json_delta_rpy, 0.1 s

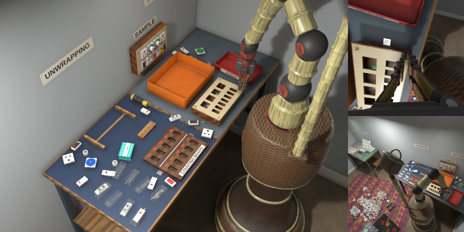R 246 -267 66, 0 0 -100, -99 12 0, 8. Base. Camera 248 1228 1474, 16 -64 -75, -97 -24 0

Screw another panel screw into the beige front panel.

{"arm": {"position": {"x": 1.2, "y": -0.8, "z": -0.1}, "rotation": {"roll": 0.0, "pitch": 0.0, "yaw": -12.1}, "grip": 0.00}}
